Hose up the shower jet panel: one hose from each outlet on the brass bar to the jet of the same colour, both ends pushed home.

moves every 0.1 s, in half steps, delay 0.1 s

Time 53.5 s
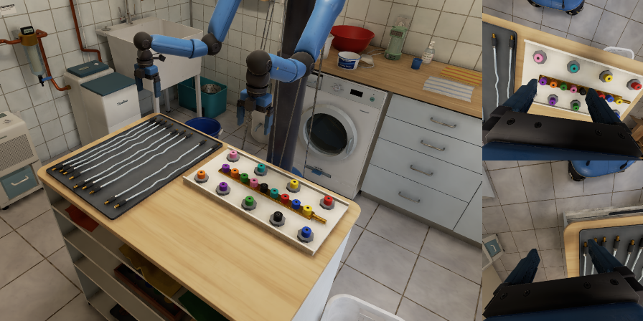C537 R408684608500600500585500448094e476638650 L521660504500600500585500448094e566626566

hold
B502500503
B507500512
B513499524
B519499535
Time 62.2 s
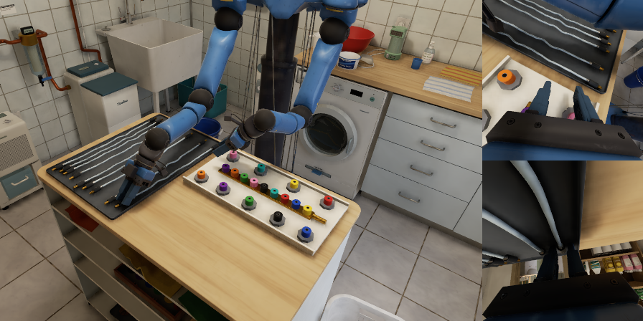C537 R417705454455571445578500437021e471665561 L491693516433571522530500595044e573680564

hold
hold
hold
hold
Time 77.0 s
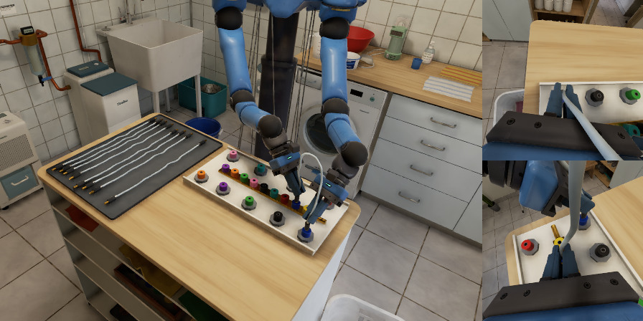C537 R559687453545571445422500437008e513665558 L560687424447571453433499574010e596654528

R501560498 L498560492
R501560496513498503500 L496560491510500498500
R500560494 L491562490
L491560490
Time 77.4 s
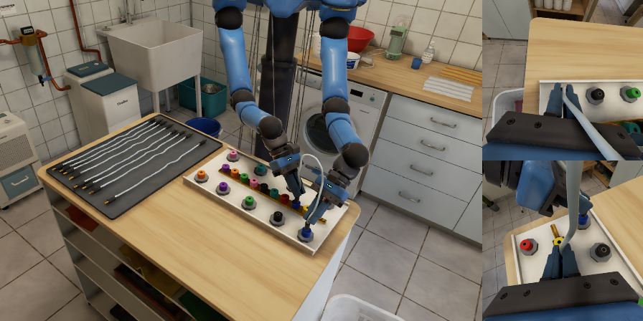C537 R559688453544571445422500437008e513665558 L561688424446571454433498575010e597654528

R501556496 L493558489
R501542498509500502500 L493542489505500497500
R500526498507500502500 L491526488503500497500
R500518498504498501500 L491518488501500498500
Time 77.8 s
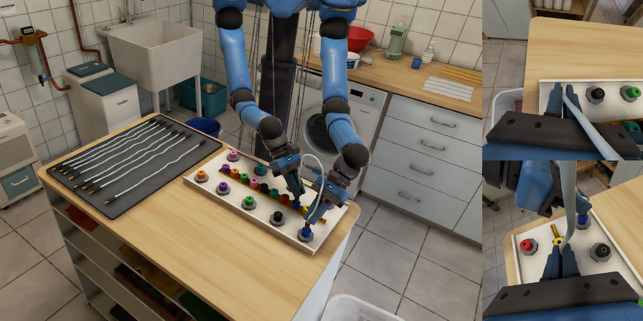C537 R559688453545571445422500437008e513665558 L561689424446571454433498575010e597655529

R500514498 L491512490499500496500
R500512498
R499512498504500501500
hold
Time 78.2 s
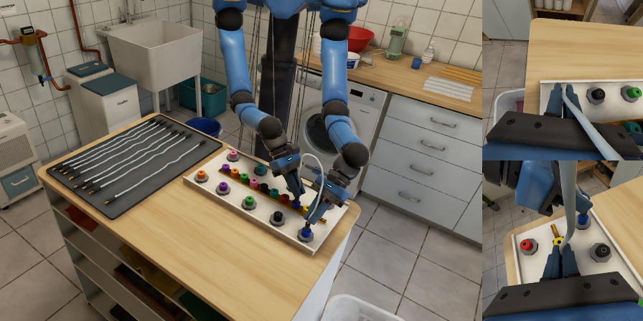C537 R559688453545571445423500437008e512666559 L561688424447571454434499575010e597657530

L492516494
hold
L492514494
L492512494500500500500
L492522494502500499500
L492534494506500498500
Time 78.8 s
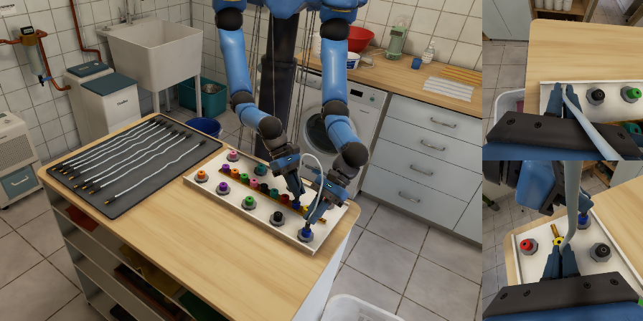C537 R559688453545571445422500437008e513666559 L561688424447571453434500575010e597656530

L492548492508500498500
L491560490510500497500
L494566493510500498500
L495570495
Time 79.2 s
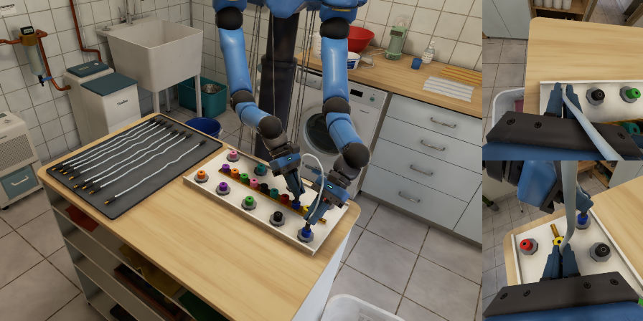C537 R559688453544571445422499437008e513665559 L561688423447572455434498575010e597653528

L492572494
L488574495509498496500
hold
L484558487
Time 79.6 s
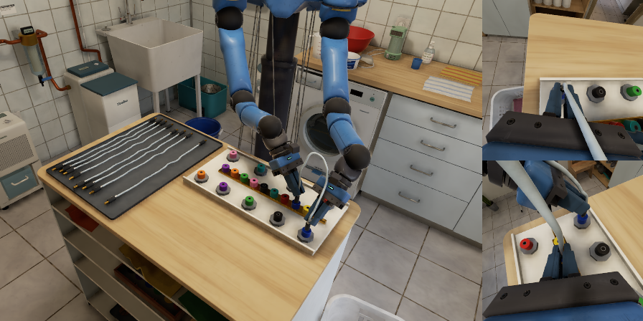C537 R559688453544571445422499437008e512666559 L562690424446572456434496575011e597654528

L484538487503500495500
L485518489497500497500
L485510489
L484504488498500499500
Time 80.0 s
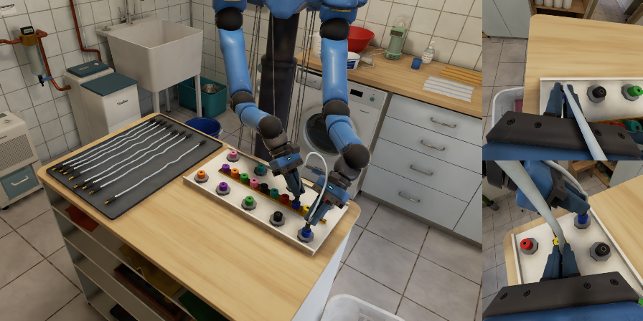C537 R559688453544571445422500437008e513666559 L562689425447571455433498575009e597656529

hold
L484506488
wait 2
L484506488498500501512
hold
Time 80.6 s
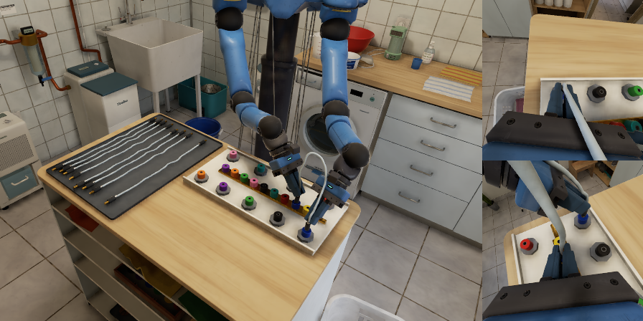C537 R559688453544571446422500437008e513666559 L562689425448572455433499574008e597656530

hold
hold
hold
hold
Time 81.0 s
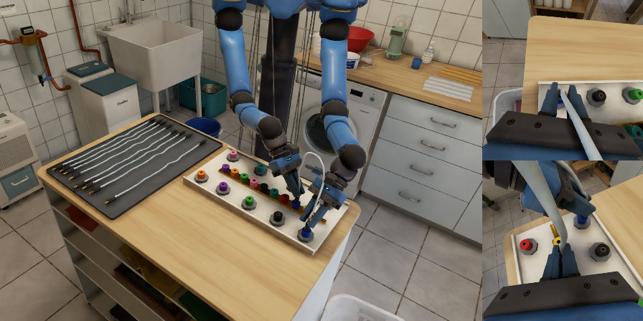C537 R559688453545571446423501437008e512666559 L559690423448572454433499575020e596656529

hold
hold
hold
hold
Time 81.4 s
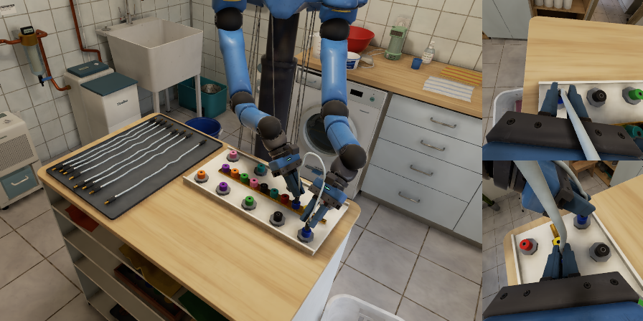C537 R559688453545571446423501437008e512666559 L560690423448572454433499575020e596656529

hold
hold
L501504496
L503506495
hold
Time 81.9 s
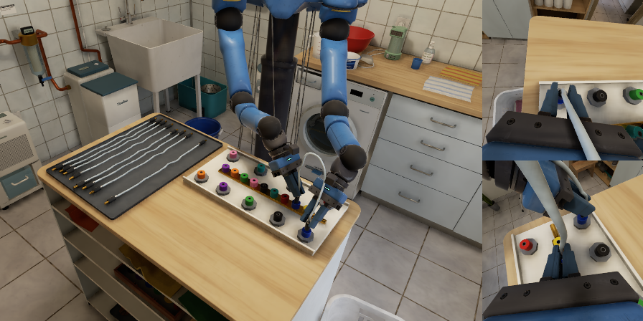C537 R559688453545571446423500437008e512666559 L560690423448572454433499575020e596656529

hold
L498486499498500501500
L495474497496500501488
L498482499
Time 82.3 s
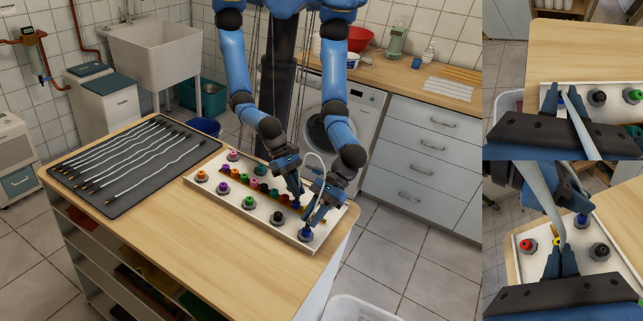C537 R559688453545571446423500437008e512666559 L560688423447571453433500574020e596656529

L499496498
L499502498
hold
hold
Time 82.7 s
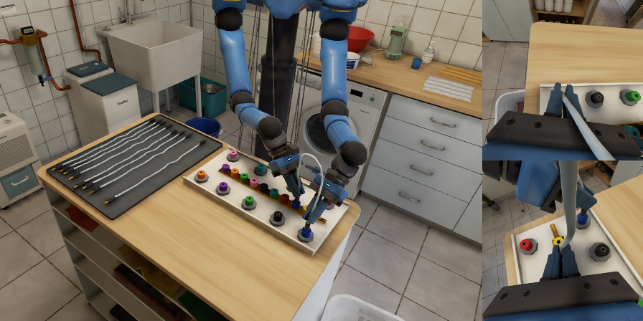C537 R559688453545571446423500437008e512666559 L559686423447571453433500574010e596656529

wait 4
L499502498
hold
hold
L500512500
L502524499502500499500
L502532499504500501500
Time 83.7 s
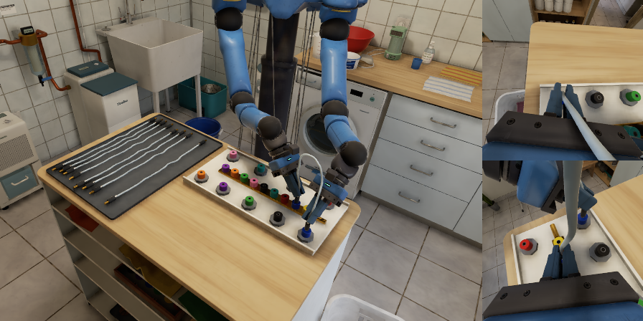C537 R559688453545571446423500437008e512666559 L559687423447570452433500574010e596656529

L501542498508500500500
L501550496510500497500
L501558496509500496500
L501562498509500496500
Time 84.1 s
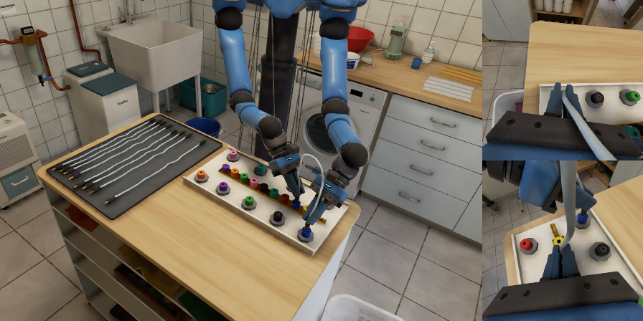C537 R559688453544571445422500437008e513666559 L560687423446570453433499575010e596654528

L504566499511500495500
L502568499
L498572499
hold
